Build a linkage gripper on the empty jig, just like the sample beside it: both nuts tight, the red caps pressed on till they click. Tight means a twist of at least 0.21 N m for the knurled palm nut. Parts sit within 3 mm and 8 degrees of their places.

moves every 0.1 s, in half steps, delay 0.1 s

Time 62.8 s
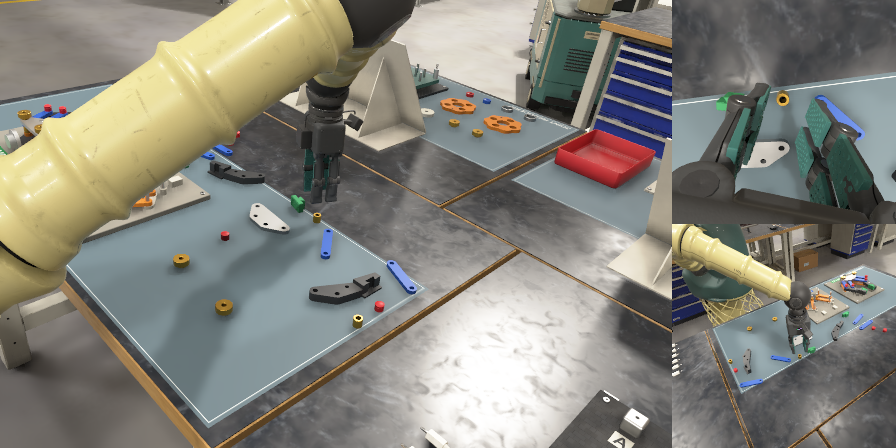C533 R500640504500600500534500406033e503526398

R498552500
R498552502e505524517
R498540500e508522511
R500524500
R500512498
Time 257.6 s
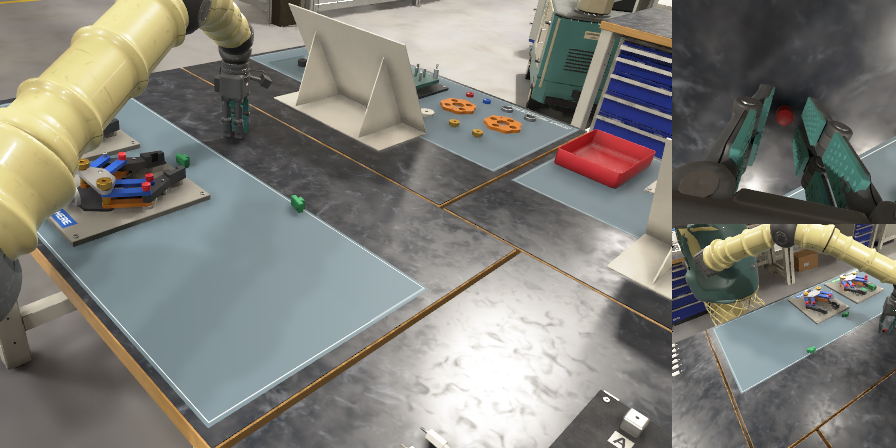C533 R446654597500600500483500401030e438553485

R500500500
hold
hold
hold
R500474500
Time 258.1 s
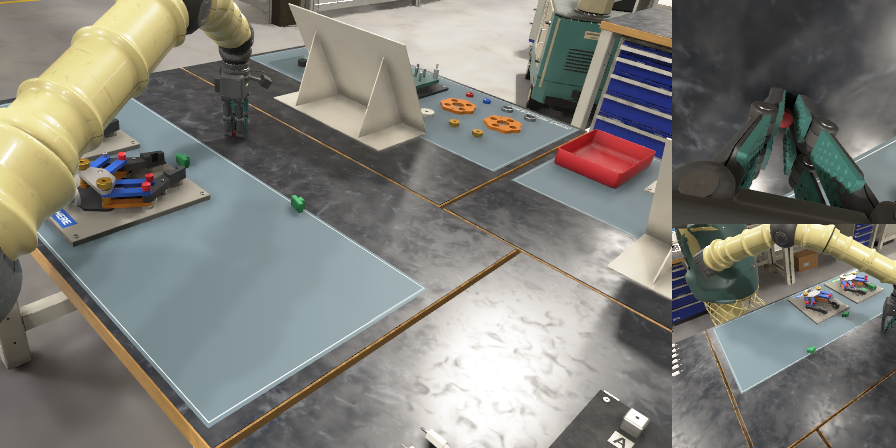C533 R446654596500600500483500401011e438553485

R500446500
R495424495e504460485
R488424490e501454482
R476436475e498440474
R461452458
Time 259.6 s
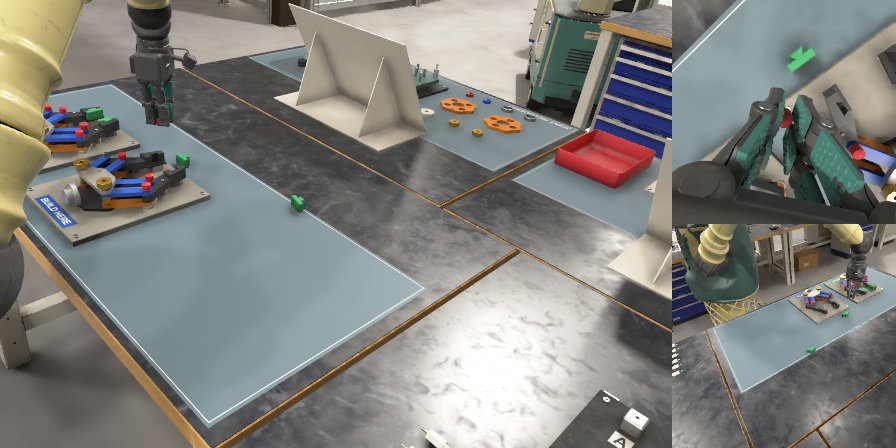C533 R408632554501600501483501401011e424505458

R422500417e458458462
R429502424e460466466
R449510445e471480480
R469518469498502502500
R486516486
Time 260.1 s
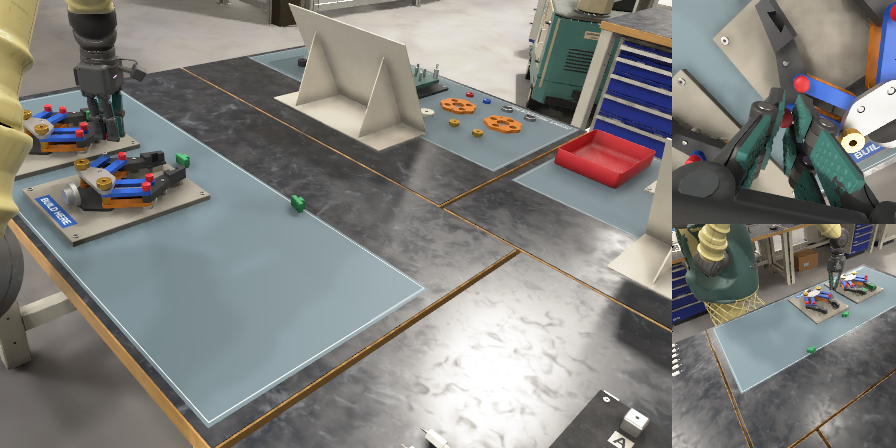C533 R388634533501600501483501401011e412494449

R495510497
hold
hold
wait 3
R500502500
R500508500
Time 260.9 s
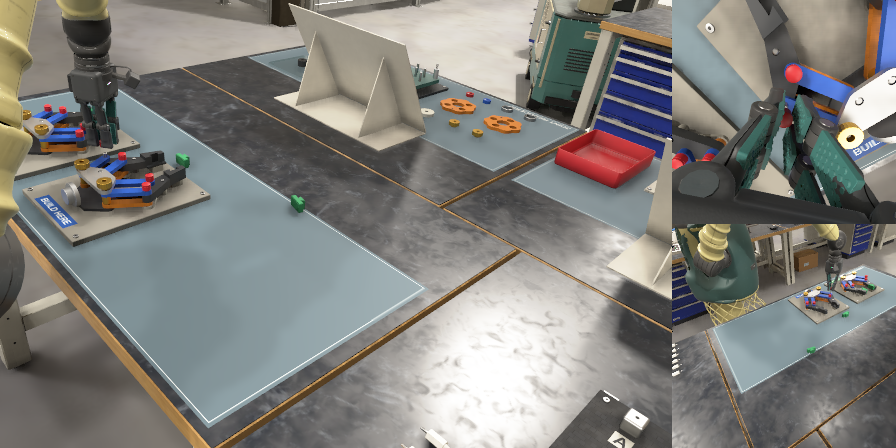C533 R387636532500600500482500402011e412495450

R500510498
R500510498
R500510498502498500500
R498512500
R498512500
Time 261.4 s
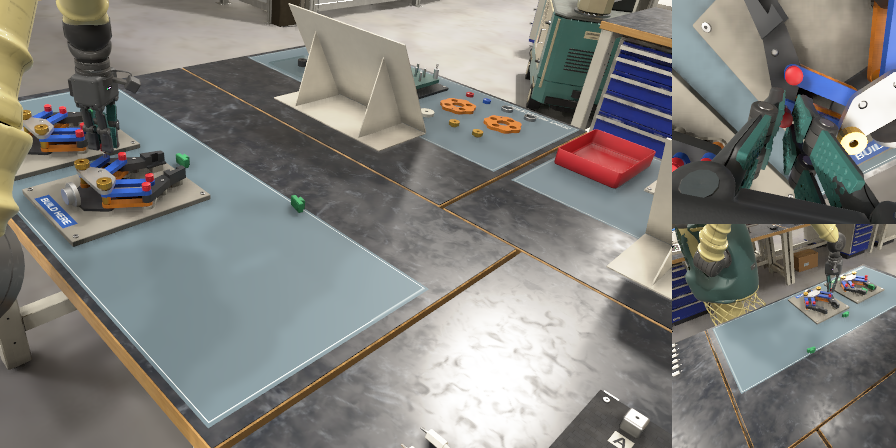C533 R387639532500600501483501401011e411496451

R500512500
R500512498
R500518498
R500522498
R502528498
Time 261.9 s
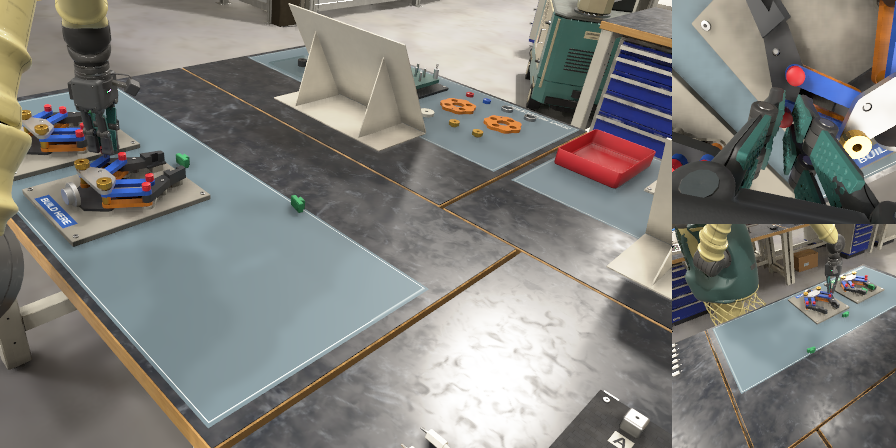C533 R387640532500600501483501401011e411496451

R502532498
R502534498
R500502502500500500500
hold
hold
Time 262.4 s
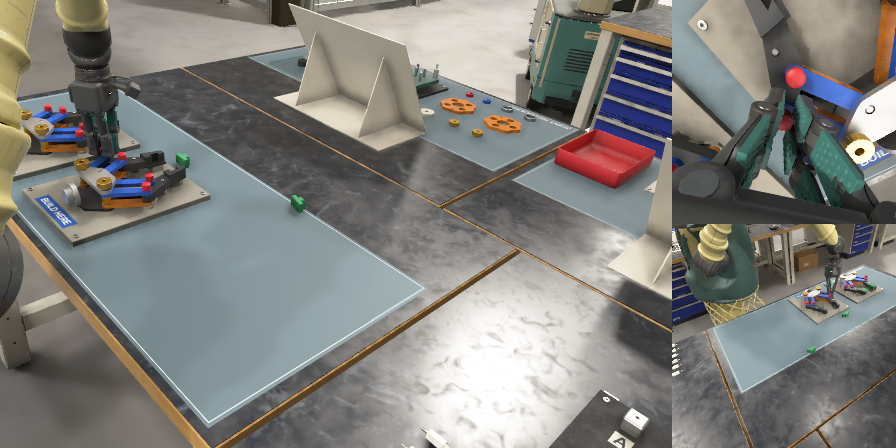C533 R387640533500600502483502401012e410497452

hold
hold
hold
hold
R500498500
hold
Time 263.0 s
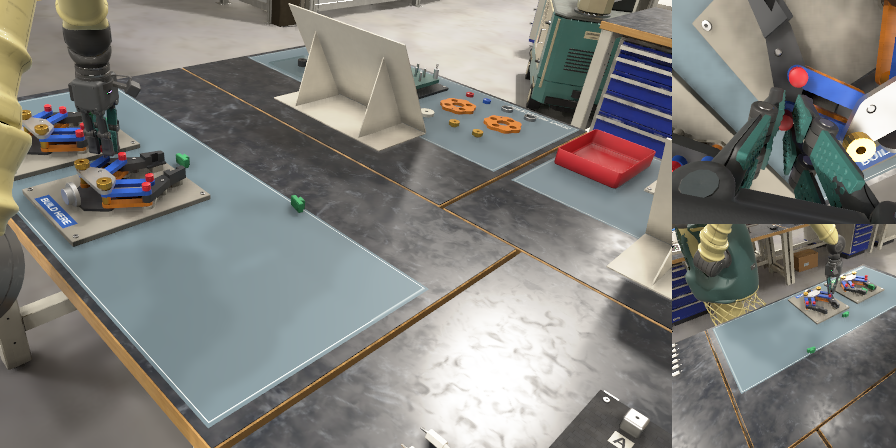C533 R387640532500600502483502401011e410497452

R500502500
R500508500
R500510500
R500512500
R500518500
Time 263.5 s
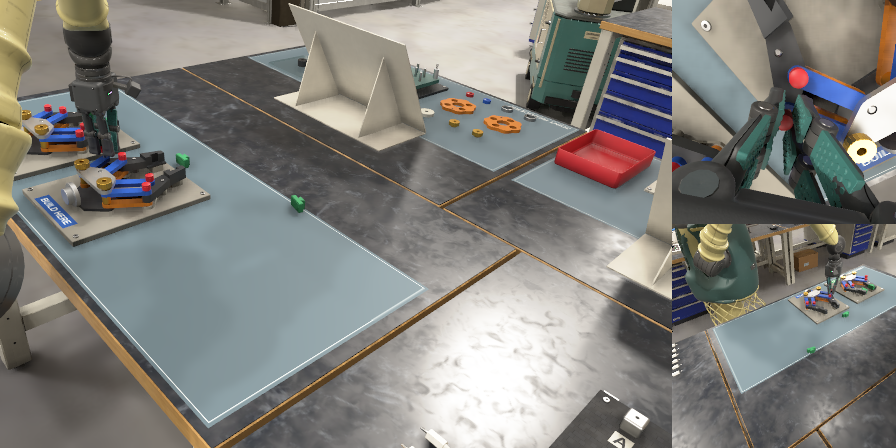C533 R387641532500600502483502401011e410497452

R500522500
R500526500
hold
hold
R500522500
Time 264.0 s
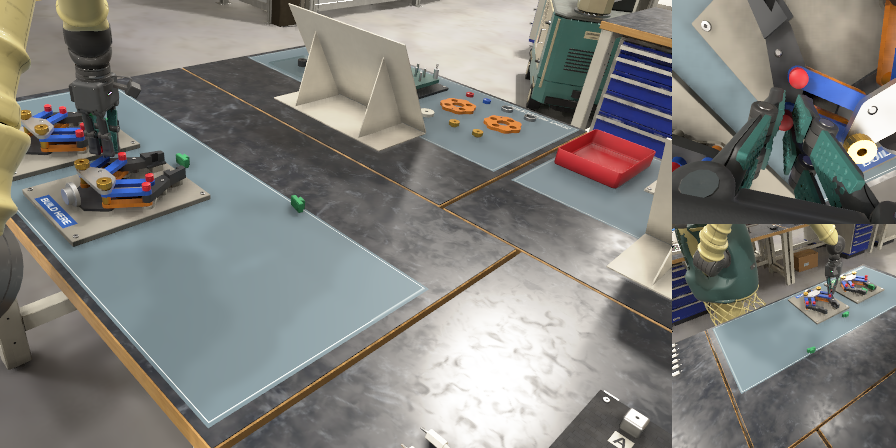C533 R387641532500600502483502401011e410497452

R500516500
R500512500
R500506500
R498502500
R498500500
hold
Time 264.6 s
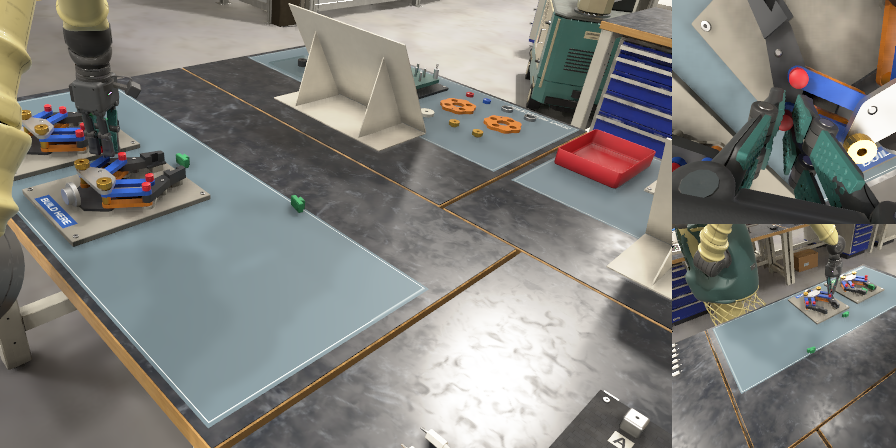C533 R387641532500600502483502401011e410497452

hold
hold
R502500498
R503502495
R501506496
R502510498
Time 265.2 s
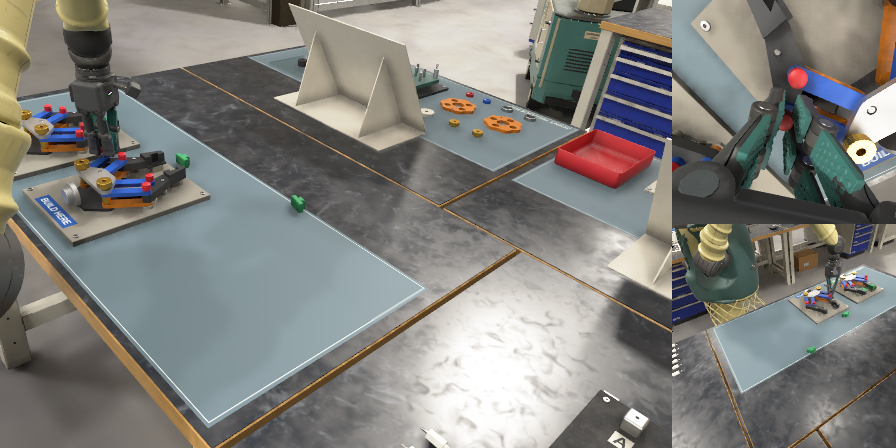C533 R387641532500600502483502401011e410497452

R500514500
R500514500
R500512500e503506508
R500514500
R500518500
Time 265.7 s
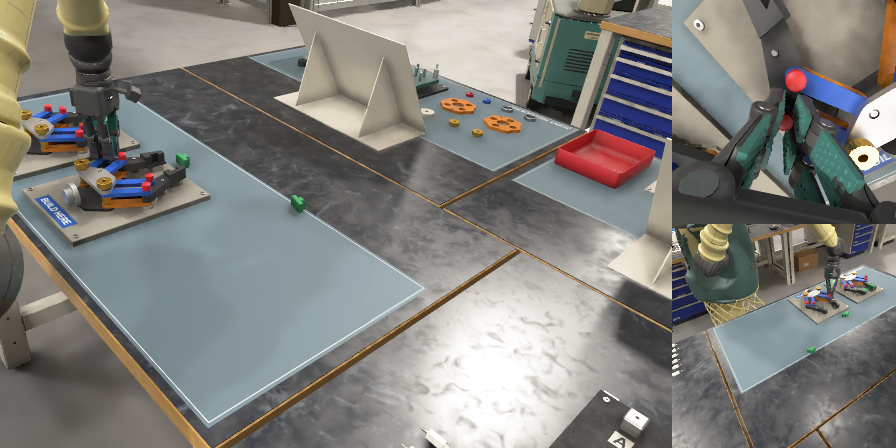C533 R387643532500600501483501401011e411498453

R500522500
hold
R500518500
R500514500
R500510500
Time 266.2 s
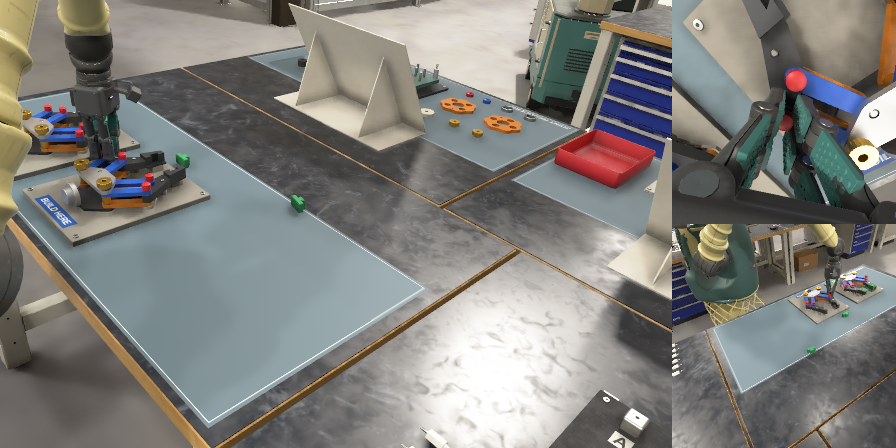C533 R387643532500600501483501401011e411498453

R500504500
R500500500
R500494500
R500490500
R500488500
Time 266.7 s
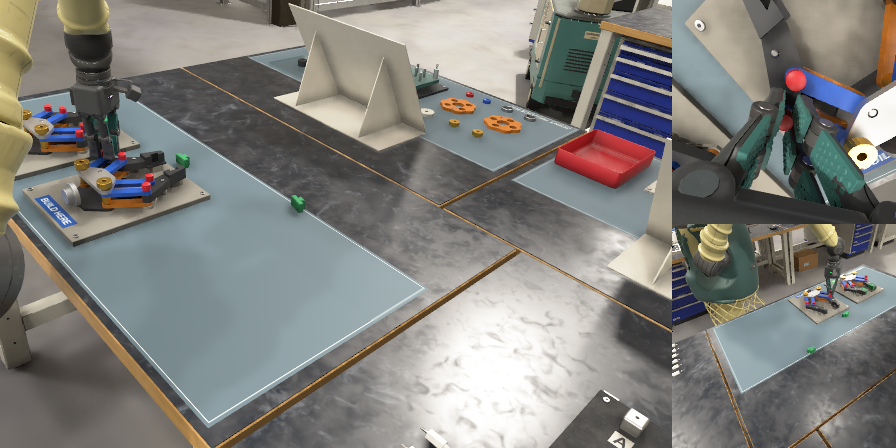C533 R387642532500600502483502401011e410497452

hold
hold
R500500500
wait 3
R498502500
R498506500
R500510500
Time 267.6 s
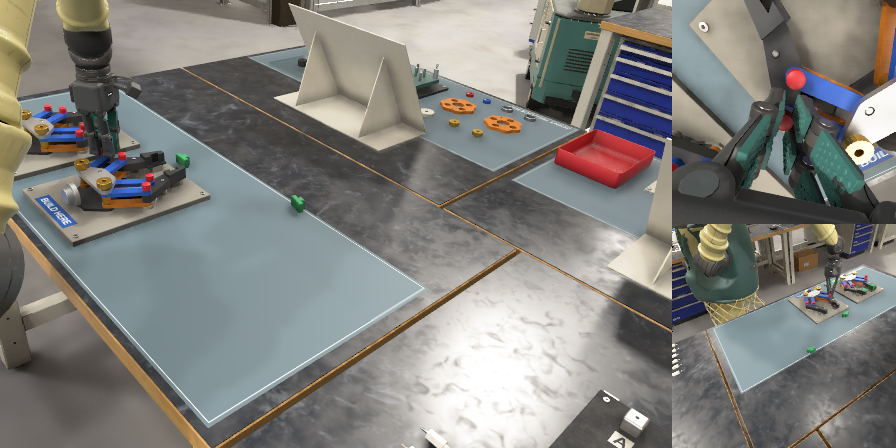C533 R387641532500600502483502401011e410497452

R500514500
R500516500
R500512500
R500514500
R500520500
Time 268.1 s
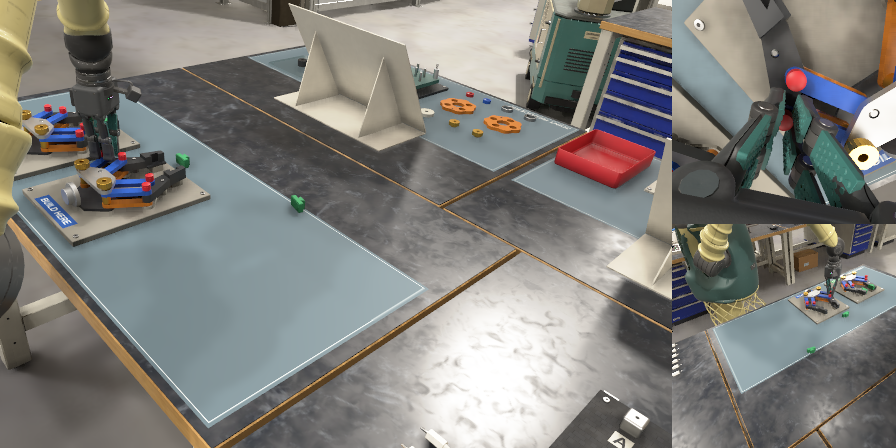C533 R387643532500600502483502401011e410498453

R500524500
R500528500
R500532500
R500534500
R500532500
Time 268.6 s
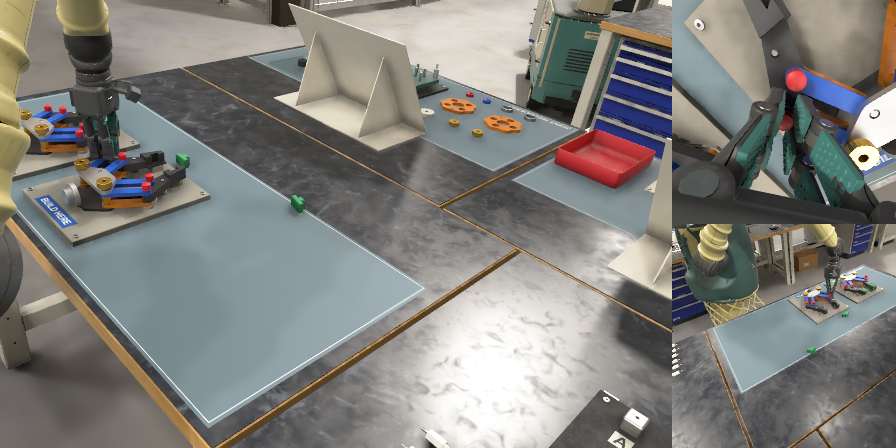C533 R387643532500600502483502401011e410498453

R501504504
R500504502
hold
hold
hold
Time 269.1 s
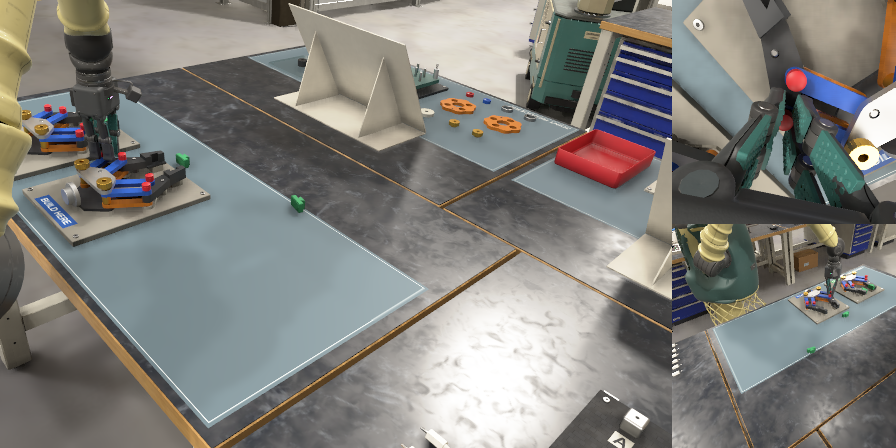C533 R387643532500600501483501401011e410498453

hold
R500496500
R500488500
R500488500
hold
hold
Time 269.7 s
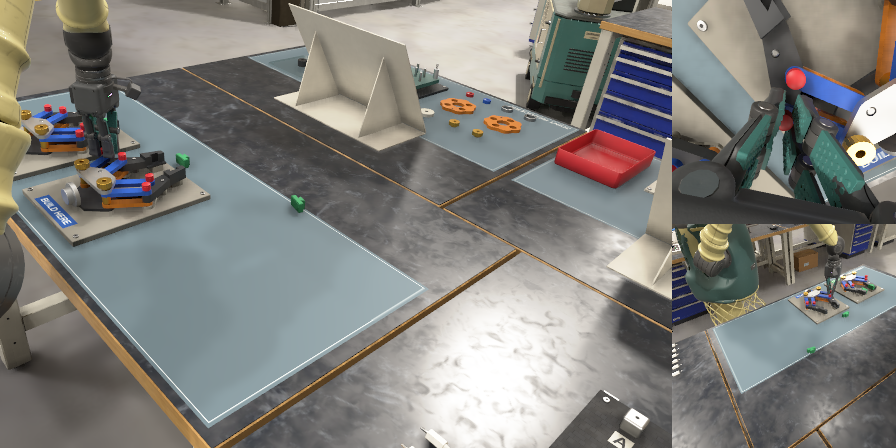C533 R387641532500600502483502401011e409497452

hold
hold
R500498500
R500496500
hold
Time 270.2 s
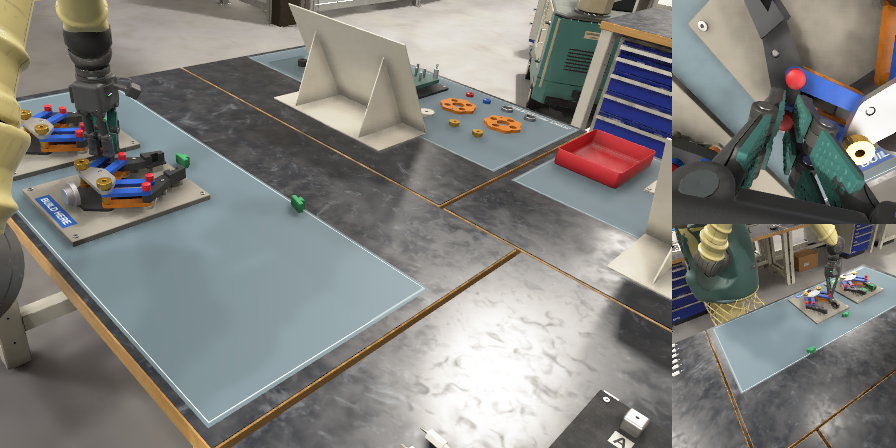C533 R387641532500600502483502401011e409496452

hold
hold
R498492500
R498484500
hold
R500496498498500500500
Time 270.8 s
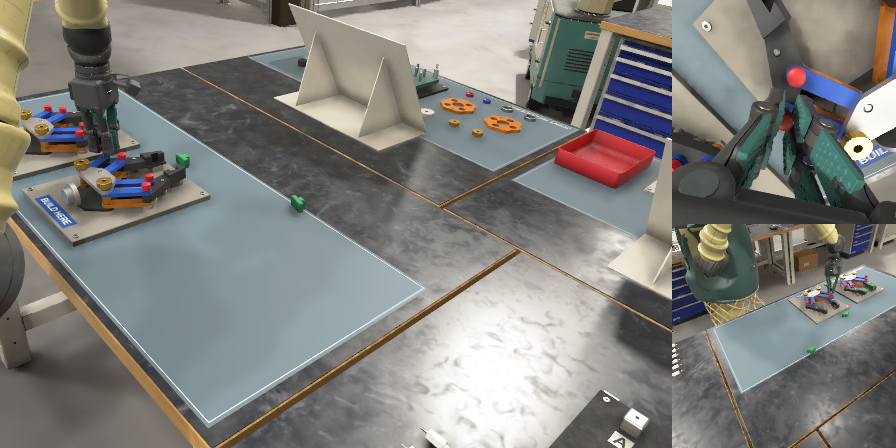C533 R387639532500600502483502401011e409495450

hold
hold
R500500500
R500506500
R500510500
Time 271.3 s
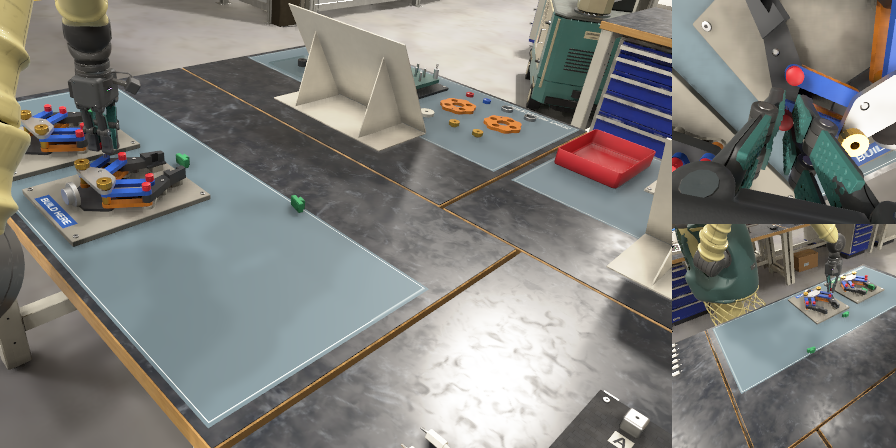C533 R387639532500600501483501401011e410496451

R500512500
R500510498
R500510498
R500512500
R498512500
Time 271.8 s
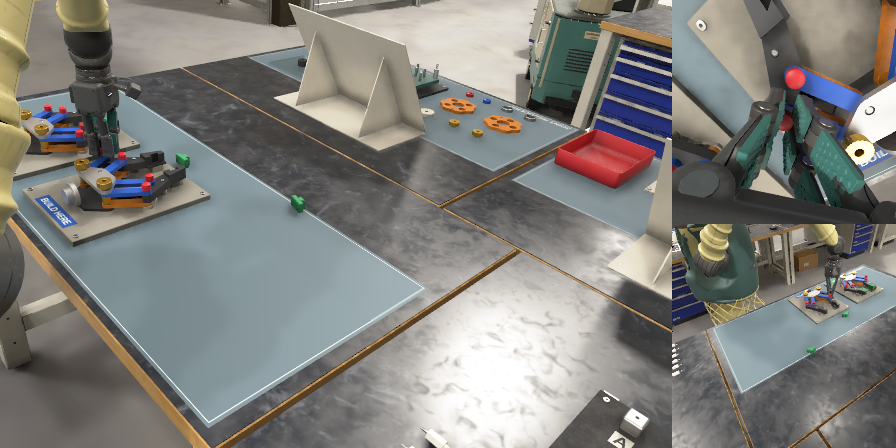C533 R387642532500600501483501401011e409497453

R498510500
R500512500
R500518500
R500522500
R500526500
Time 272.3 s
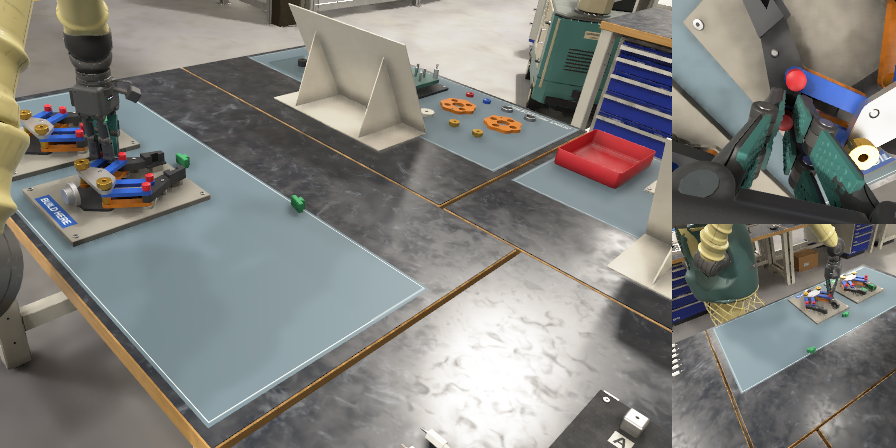C533 R387643532500600500483500401011e409498453

R500530500e500512514
R500534500e500514514
hold
R501504504500500500500
R500504502
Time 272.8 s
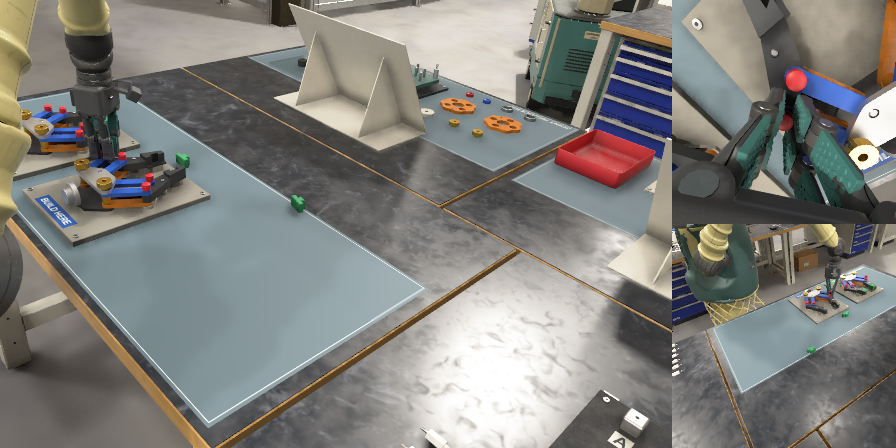C533 R387643532499600500483500401011e410498454

hold
hold
R500504502502500500500
hold
R500502500
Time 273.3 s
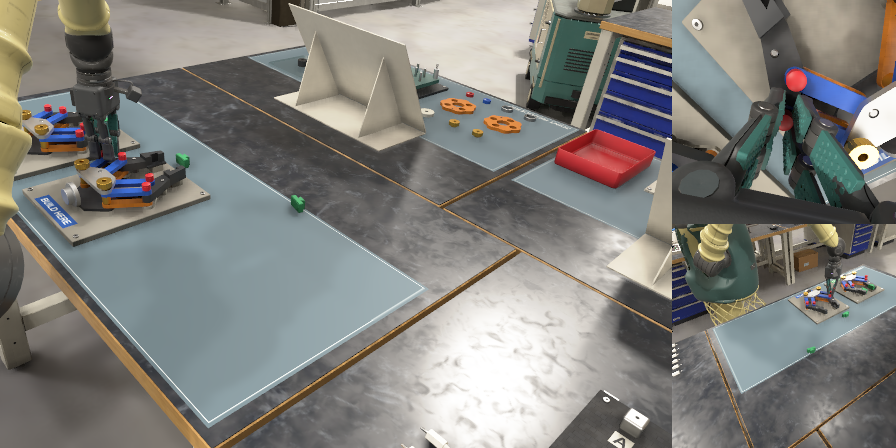C533 R387643532499600500483500401011e410498453

R500496500
R500488500
R498490500
hold
hold
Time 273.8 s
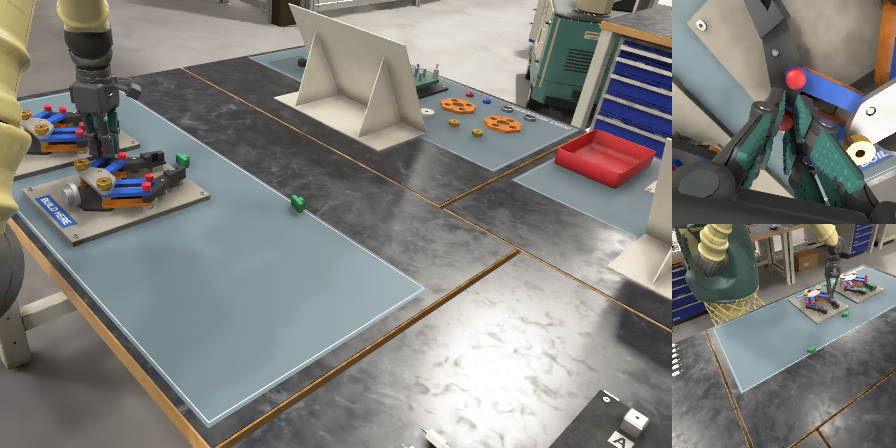C533 R387641532500600501483501401011e410497452

R500504500
R500506500
R500506500
R500504500500500500510
R500504500502500500508
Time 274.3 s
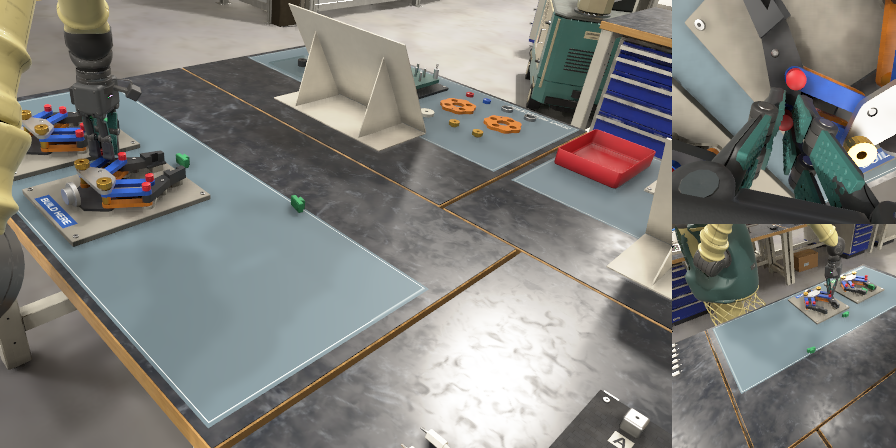C533 R387643532500600501483501401011e410497453

hold
hold
R500498498
R500494498
R500490500
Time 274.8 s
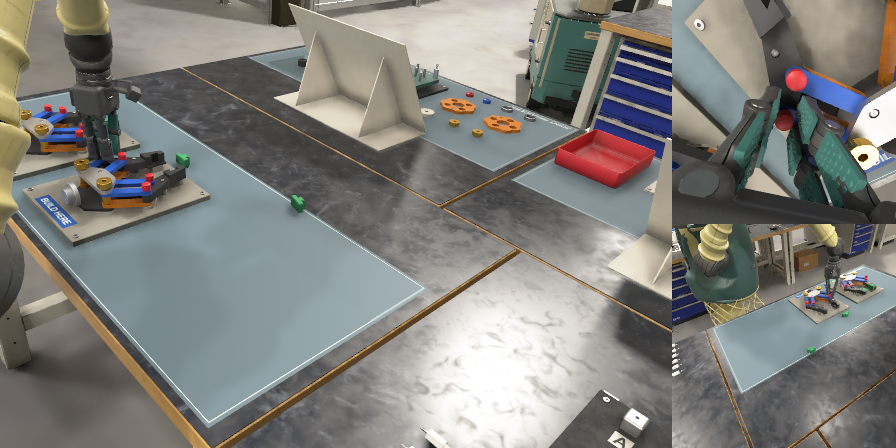C533 R387643532500600502483502401019e409497452

hold
hold
R500500500498500500481
hold
hold
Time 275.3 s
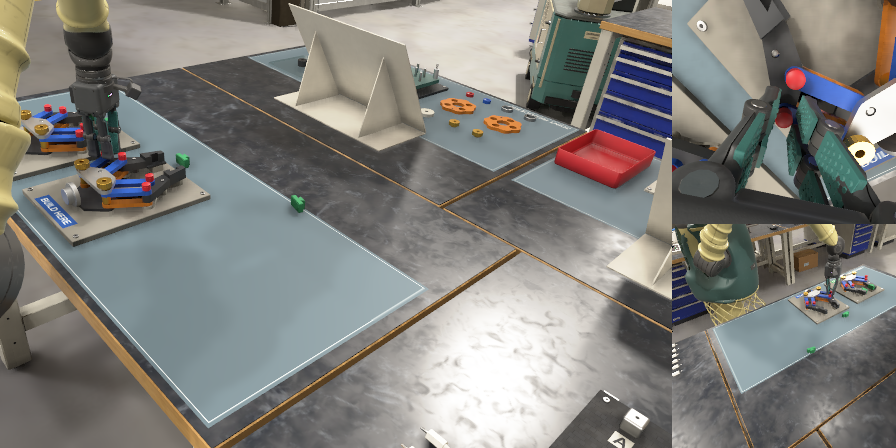C533 R387641532499600501483501401016e410497452

hold
hold
hold
R500504500
R500508500
R500512500
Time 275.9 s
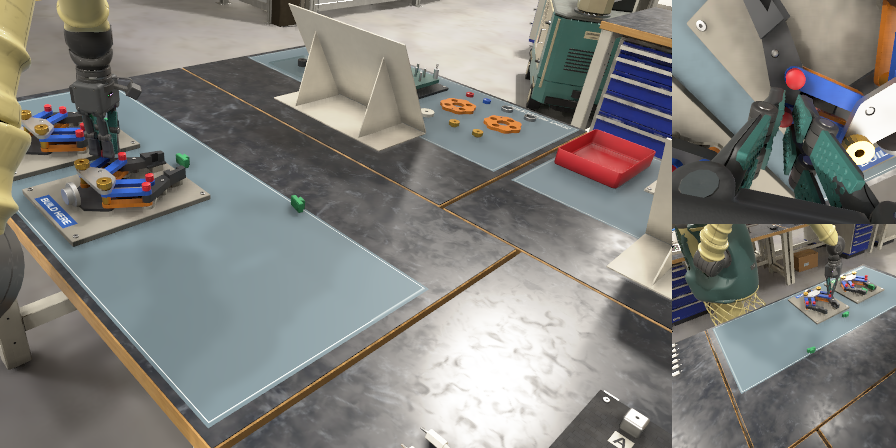C533 R387641532499600501483501401011e410497452

R500516500
R500520500
R500520500
hold
R500516500
R500510500
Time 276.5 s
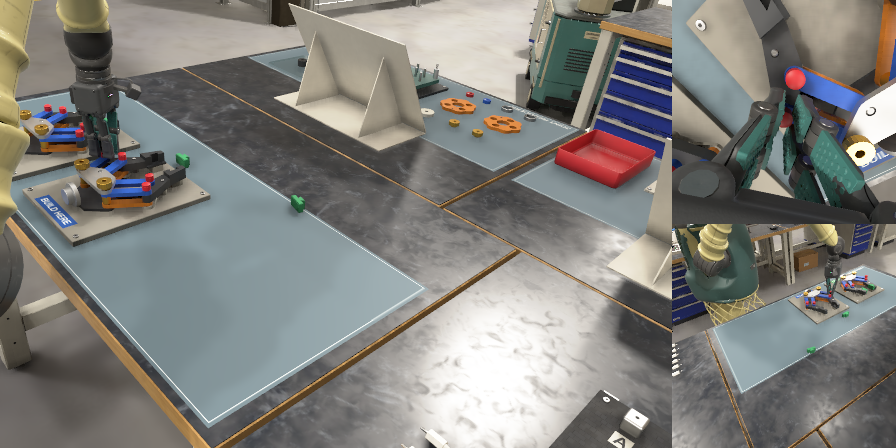C533 R387642532499600501483501401011e409497452

R500506500
R500500500
R500496500
R500494500
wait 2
R500494500502500500510
R500496500502500500508
